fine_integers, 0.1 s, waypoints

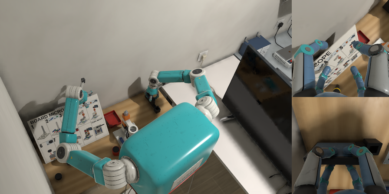R 489 -354 826, 1 0 -100, -60 80 0, 22, tips 0 -17 123, 17 0 122, 0 19 122, -19 0 123. L 574 113 1088, 34 -37 -87, -18 -93 32, 71, tips 0 43 123, 42 0 123, 0 -42 123, -43 0 123. Base. Camera -352 557 2414, 43 -44 -79, -64 -77 8
48863,-35406,82610,-9895,29747,3,2199,0,-1673,12272,1749,0,12237,0,1866,12239,-1854,0,12296,57382,11328,108819,27248,-1650,5263,7134,0,4290,12282,4238,0,12288,0,-4183,12258,-4279,0,12312,0,0,0

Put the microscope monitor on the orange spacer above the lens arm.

48288,-33874,87719,-7859,30258,-48,785,0,627,10871,-1343,0,10042,0,-1247,10132,1554,0,9946,57386,11324,108942,27244,-1650,5268,7110,0,4366,12282,4294,0,12292,0,-4217,12261,-4324,0,12309,-86,-1,0
